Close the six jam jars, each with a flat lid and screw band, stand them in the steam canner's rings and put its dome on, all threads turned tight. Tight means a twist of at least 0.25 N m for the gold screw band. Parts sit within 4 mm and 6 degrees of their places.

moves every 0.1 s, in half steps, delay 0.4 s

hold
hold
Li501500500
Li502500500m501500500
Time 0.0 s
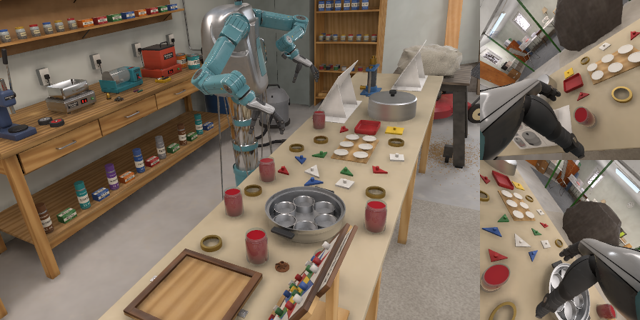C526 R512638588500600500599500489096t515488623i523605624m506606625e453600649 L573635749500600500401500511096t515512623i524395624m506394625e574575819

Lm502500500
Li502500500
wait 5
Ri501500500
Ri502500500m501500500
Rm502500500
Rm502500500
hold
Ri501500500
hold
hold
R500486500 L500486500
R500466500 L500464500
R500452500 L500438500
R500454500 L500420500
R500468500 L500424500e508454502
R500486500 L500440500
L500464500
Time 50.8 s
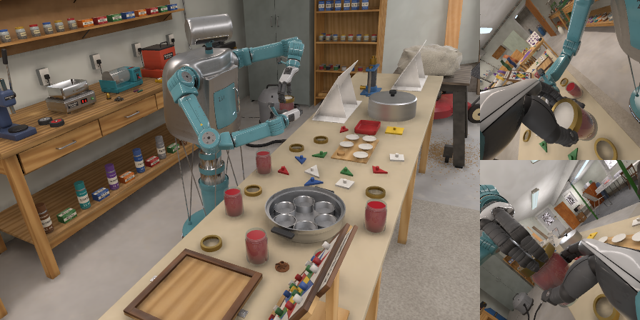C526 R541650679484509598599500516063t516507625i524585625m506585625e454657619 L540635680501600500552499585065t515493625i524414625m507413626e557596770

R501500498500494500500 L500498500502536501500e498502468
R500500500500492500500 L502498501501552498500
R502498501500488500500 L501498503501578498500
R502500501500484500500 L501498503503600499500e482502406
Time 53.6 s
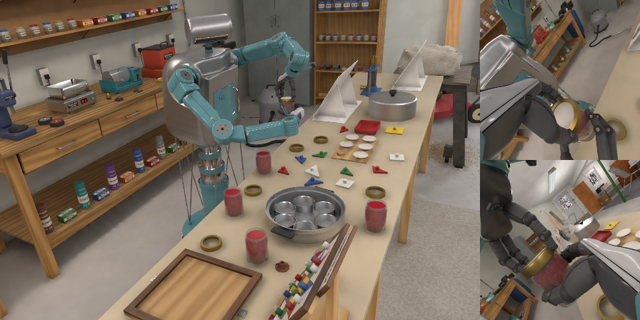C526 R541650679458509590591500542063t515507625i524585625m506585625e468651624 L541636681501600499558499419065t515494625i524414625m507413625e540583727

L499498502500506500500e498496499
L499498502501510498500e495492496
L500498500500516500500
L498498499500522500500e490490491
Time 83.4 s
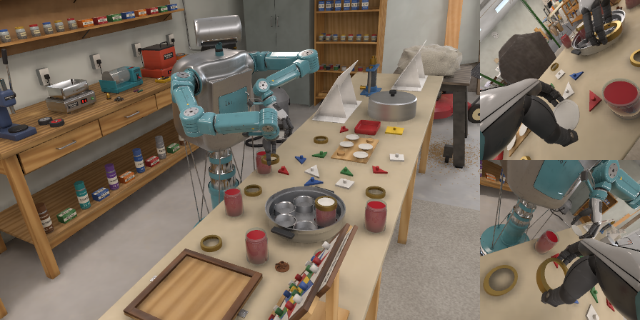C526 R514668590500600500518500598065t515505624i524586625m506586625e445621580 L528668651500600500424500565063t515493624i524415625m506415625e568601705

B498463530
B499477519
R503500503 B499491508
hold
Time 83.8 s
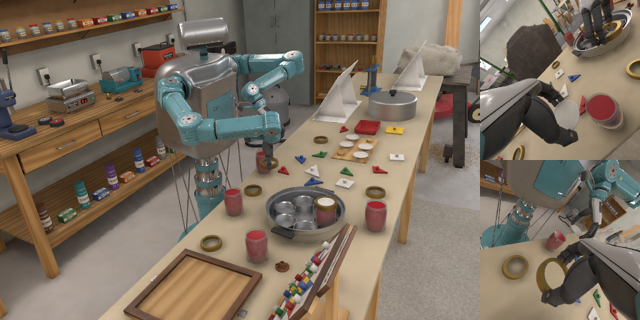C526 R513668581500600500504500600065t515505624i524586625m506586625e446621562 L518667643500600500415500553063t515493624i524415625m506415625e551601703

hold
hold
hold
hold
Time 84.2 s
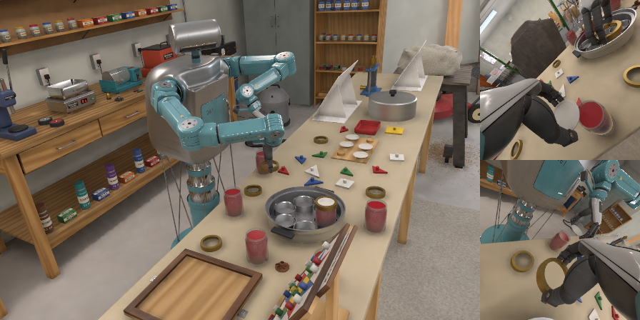C526 R513668576500600500498500600065t515505624i524586625m506586625e447621554 L514668639500600500412500548063t515493624i524415625m506415625e543601701

Rt504536494i498480498
hold
hold
L493500502500484500500
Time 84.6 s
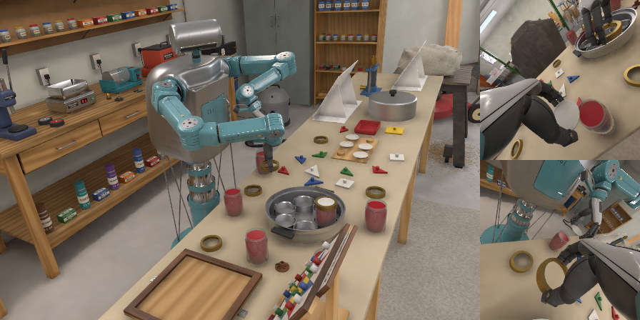C526 R513668577500600500498500600065t515505624i524586625m506586625e447621554 L514668639500600500412500548063t515493624i524415625m506415625e543601701

L486498504500468500500
L482498503500464500500
L484498503500470500500
L491498501500482500500
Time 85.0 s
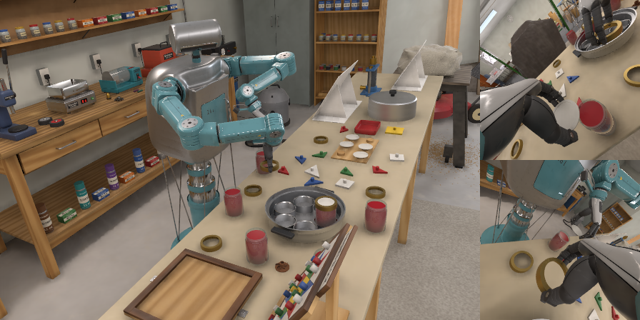C526 R513668577500600500498500600065t517505624i524586625m506585625e447621554 L514668639500600500412500548063t515493624i524415625m506415625e543601701

Rt501536494 L497500501
hold
hold
hold
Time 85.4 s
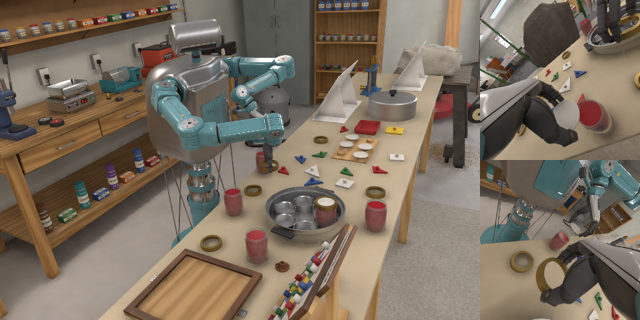C526 R513668577500600500498500600065t517505624i524586625m506585625e447621554 L511667640500600500404500527063t515493624i524415625m506415625e540604694

L498510487
L495522475
L493530468
L491530468e484512472
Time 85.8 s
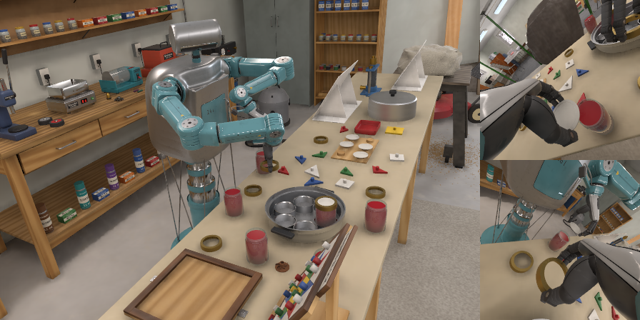C526 R513668577500600500498500600065t517505624i524586625m506585625e447621554 L511667640500600500403500524063t515493624i524415625m506415625e540605693

Rt500536494 L493526475
L495522482
L497520489
L500518494
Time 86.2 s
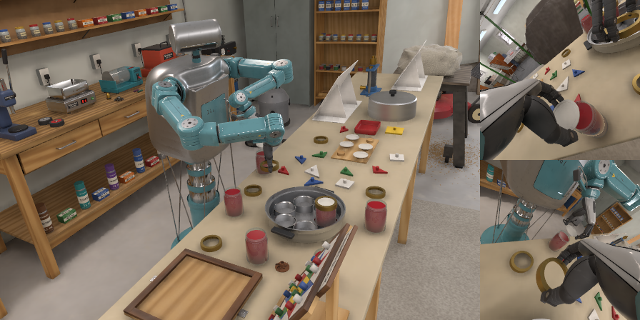C526 R513668577500600500498500600065t517505624i524586625m506585625e447621554 L510672634500600500403500524063t515493624i524415625m506415625e537608688

L501516498
L500512500
L500508500
hold
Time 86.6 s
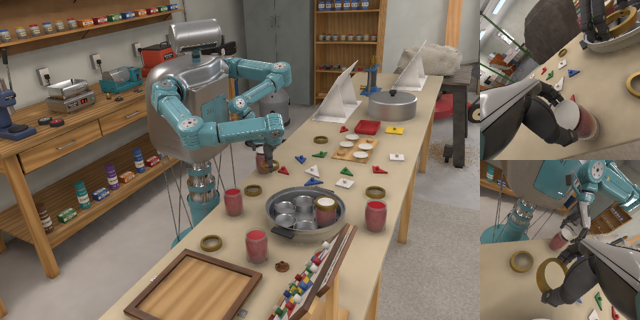C526 R513668577500600500498500600065t515505624i524586625m506586625e447621554 L509676632500600500403500525063t515493624i524415625m506415625e536610686

hold
hold
Lt500499500
Lt500501500i500501500
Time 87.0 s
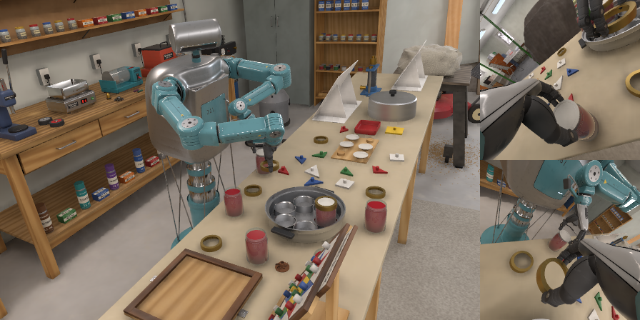C526 R513668577500600500498500600065t515505624i524586625m506586625e447621554 L509679631500600500403500525063t515493624i524415625m506415625e535611686

Li500499500m500499500
Lt500502500i500498500m500498500
Lt500502500i500497500m500497500
Lt500503500i500496500m500496500
Lt500505500i500494500m500494500
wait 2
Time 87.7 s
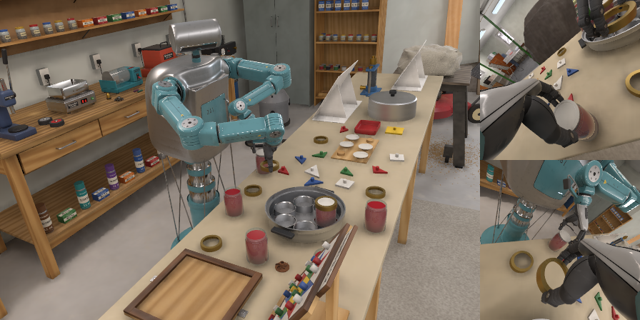C526 R513668577500600500498500600065t515505624i524586625m506586625e447621554 L509679631500600500403500525065t515494624i524414625m506414625e535611686

hold
L500488500
L500468500
L508454509
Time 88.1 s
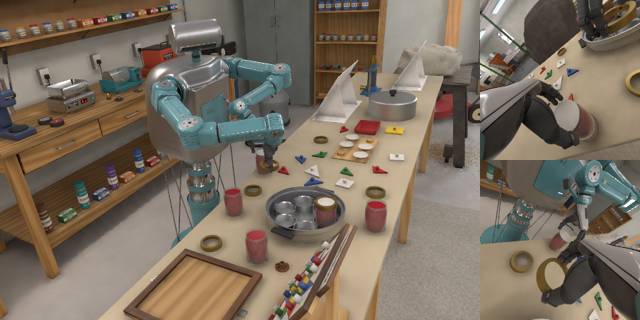C526 R513668577500600500498500600065t515505624i524586625m506586625e447621554 L509679631500600500403500525075t515498624i524408625m506408625e535611686

L526454523
R500500513500494500500 L547468542e532468558
R500498534500484500500 L567488559e538476584
R500498559500472500500 L576500571e537484600
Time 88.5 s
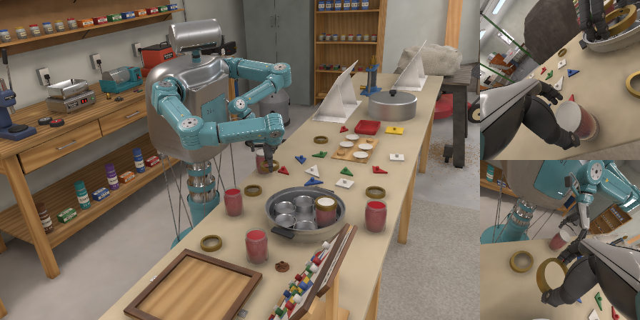C526 R513668577500600500498500600065t515505624i524586625m506586625e447621554 L509676631500600500403500525077t515499624i524408625m506408625e536610686

R502496580500462500500 L581504574e530490610
R501496595500454500500 L581504574e522488614
R501496603500450500500 L581504574e513488616
R500496605499450502500 L582504572e503492614
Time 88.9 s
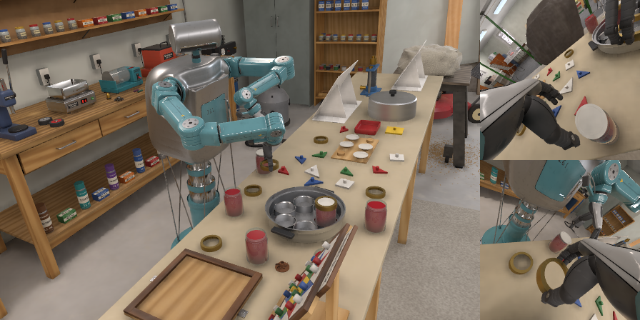C526 R513668581500600500491500600065t515505624i524586625m506586625e450622556 L520669641500600500403500525077t515499624i524408625m506408625e544604703

R500494605499450502500t503536494 L582504572e494494611
R500496605502450501500 L581504574e486496609
R500496605502450501500 L579504574e479500605
R501496601500452500500e560480569 L582502572e473500596
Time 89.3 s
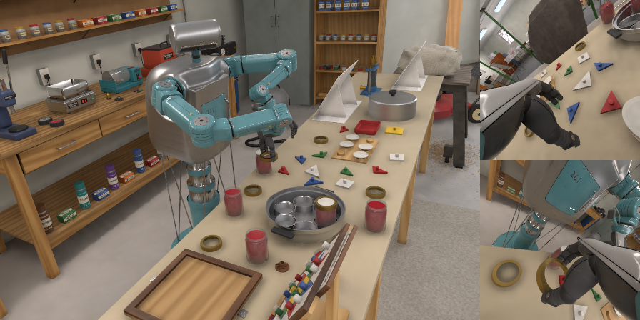C526 R513667599501600500463500593065t515505624i524586625m506586625e458622561 L535670655500600500403500525077t515499624i524408625m506408625e547602722

R501496597500454500500e555474572 L581504574e470500587
R500496580500462500500e543478564 L578504571
R499498561500472500500e532480552 L575504568
R499500535500482500500e517482531 L564504556
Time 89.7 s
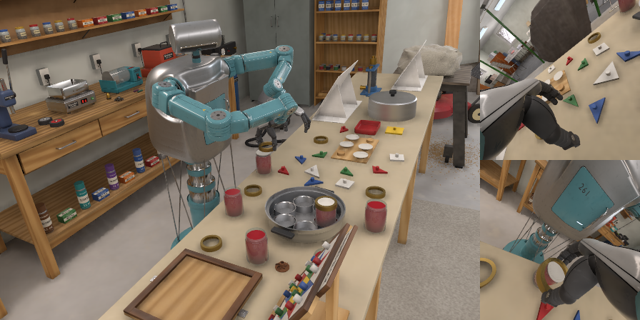C526 R513666620500600500432500573065t515505624i524586625m506585625e471622574 L552671670500600500403500525077t515499624i524408625m506408625e544601745

R500498515 L547502542
L528500526
L512500510
R500500500
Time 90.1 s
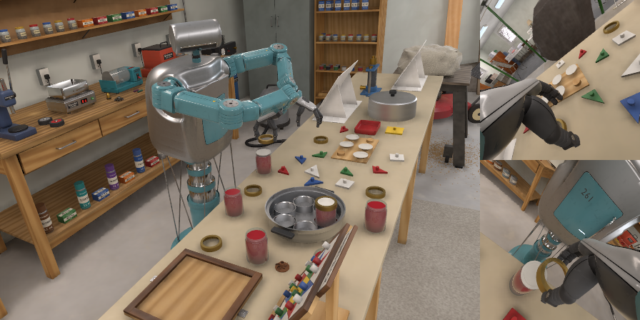C526 R513665638500600500414500551065t516505624i524586625m506585625e481617587 L568672685500600500403500525077t515499624i524408625m506408625e538601761

L500500500
L500500500
hold
hold
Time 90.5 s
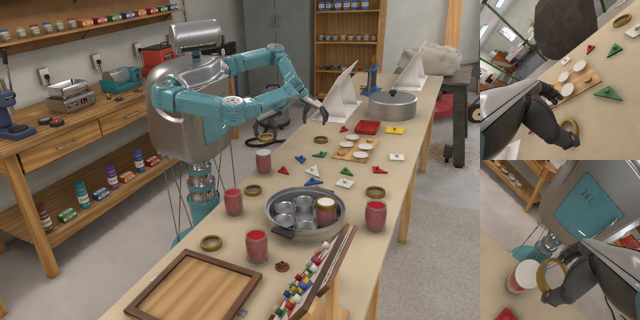C526 R513665639500600500412500548065t516505624i524586625m506585625e482616589 L575672691500600500403500525077t515499624i524408625m506408625e535602766

R494512487
R487524475
R483532467
R485532468
R488528477
R492522487
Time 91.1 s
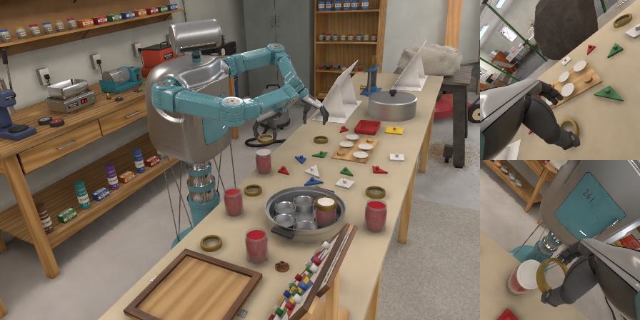C526 R512667638500600500413500548065t516505624i524586625m506585625e481616588 L575672691500600500403500525077t515499624i524408625m506408625e535602766

R496518492
R497518495
R499518497
R500516500
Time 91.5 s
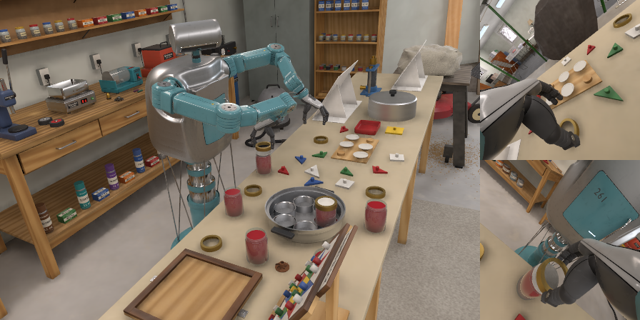C526 R509673632500600500413500548065t516505624i524586625m506585625e478620583 L575672691500600500403500525077t515499624i524408625m506408625e535602766

hold
hold
R500500500
hold
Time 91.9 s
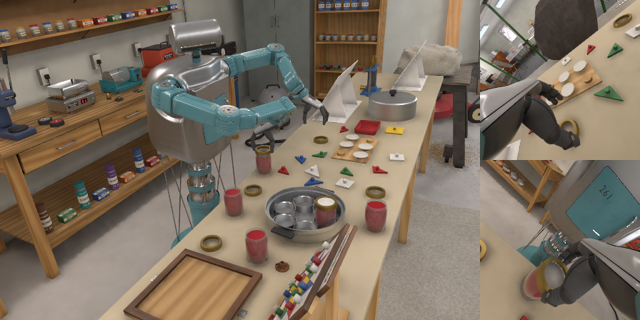C526 R509677631500600500413500548065t516505624i524586625m506585625e477622582 L575672691500600500403500525077t515499624i524408625m506408625e535602766

hold
R500502500
R500504500
R500506500
R500506500
R500504500501514498500
R500506500501540498500
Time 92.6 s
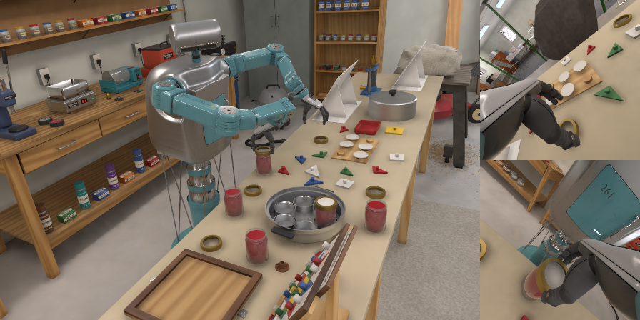C526 R509677632500600500413500548065t516505624i524586625m506585625e477623582 L575672691500600500403500525077t515499624i524408625m506408625e535602766

R501506498500566500500
R501506498500588500500
R501506498500602500500
R501506498502606501500
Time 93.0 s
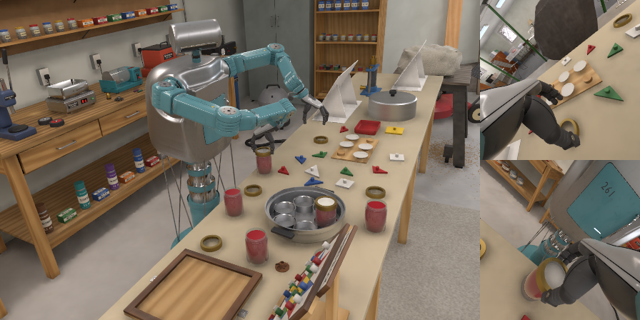C526 R509678632500600500414500551065t516505624i524586625m506585625e476624582 L575672691500600500403500525077t515499624i524408625m506408625e535602766

R501506498502606501500
R501506498500606500500
R501506498500608500500
R499508497502606501500
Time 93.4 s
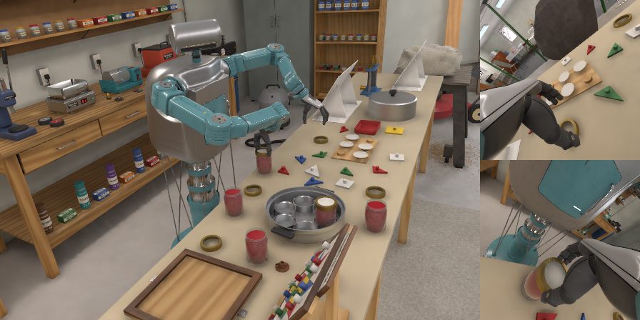C526 R509678632501600499456501590065t516505624i524586625m506585625e466627570 L575672691500600500403500525077t515499624i524408625m506408625e535602766

R499508497502606501500t501537494i497480498m501483497
R498506499502606501500
R498506499500606500500
R499508497500606500500
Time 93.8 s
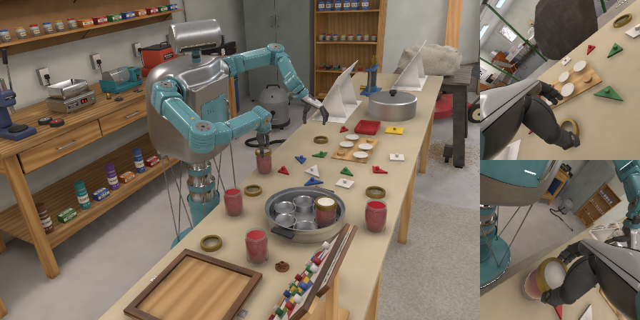C526 R510678631500600499539501592065t516505624i524586625m506585625e450628558 L575672691500600500403500525077t515499624i524408625m506408625e535602766

R501508498500606500500
R501506498500608500500t504536494
R501506498500608500500
R498506499500608500500
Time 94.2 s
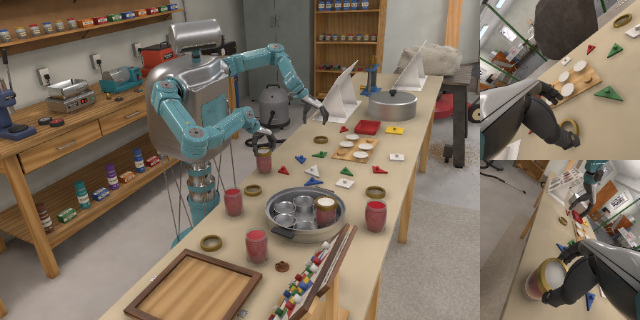C526 R509678631500600500591500541065t514505624i523586625m507585625e449636560 L575672691500600500403500524077t515499624i524408625m506408625e535602766

R497506503499606502500
R497506503499606502500
R499506496497608501500t505537494
R499504491497596501500
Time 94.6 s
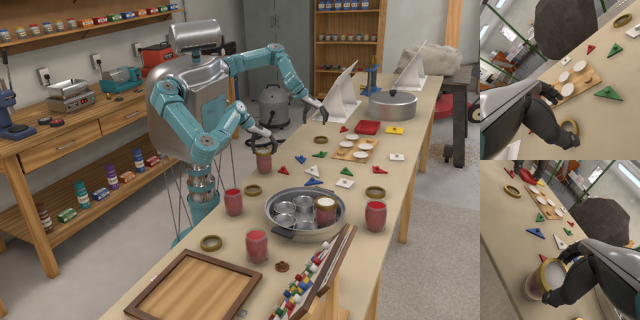C526 R510678631501600501597500476065t514505624i523586625m507585625e455645571 L575672691500600500403500525077t515499624i524408625m506408625e535602766

R498504493499576504500
R499504496499548502500
R499504497499522502500
hold
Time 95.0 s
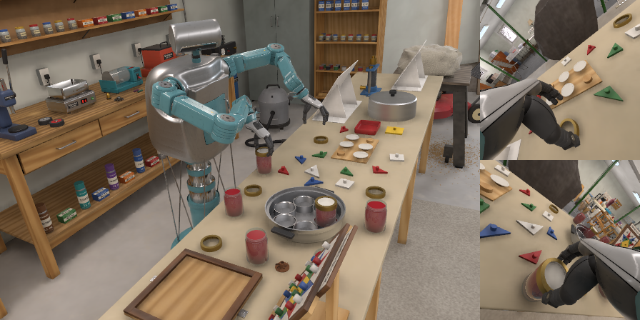C526 R509679632502600501547500411065t515505624i523585625m507585625e479623586 L575672691500600500403500524077t515499624i524408625m506408625e535602766

hold
R498480499e506470502 L490496480486508506500t500503500i500497500m500497500
R501458498500492500500e508440496 L480492458469520511500t500507500i500492500m500492500
R506446496500466500500e498424479 L468488435455530517500t500507500
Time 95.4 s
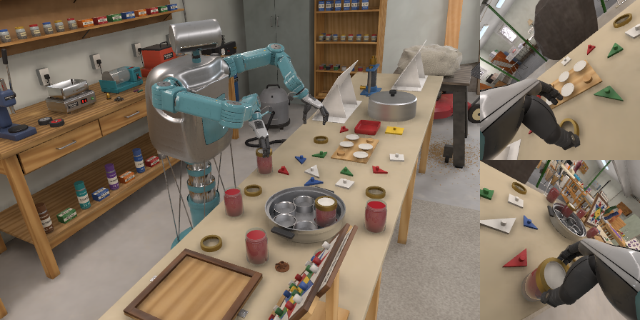C526 R509679631501600500519500402065t516505624i523585625m507585625e481619589 L575672691500600500403500525077t515499624i524408625m506408625e535602766

R507450492500440500500e485430462 L462484421445536522500
R507460490500430500500e477442455 L464484421446534525500
R509472490500430500500e471456453 L470488430454530525500
R509480490500434500500e466466449 L472490436459528525500
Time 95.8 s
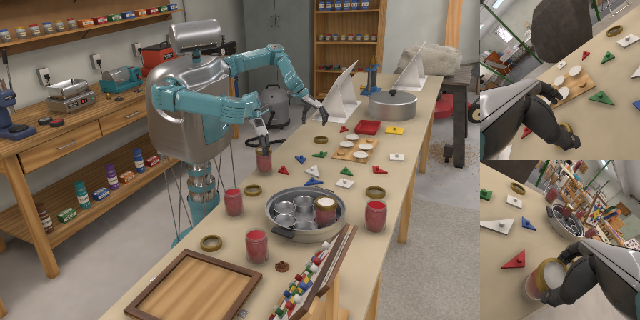C526 R509674631501600500524500403065t516505624i523585625m507585625e482609588 L572671685494599487406499534086t515504624i524402626m506403625e533603768

R507482492502438501500e463472450 L477492440463526524500e514528477
R507484492502444501500e463476452 L480494445467522523500e511554478
R509484492500446500500e462478456 L479494447471522524500e510568476
R509484492500442500500e455482452 L477492442470524528500e509576465
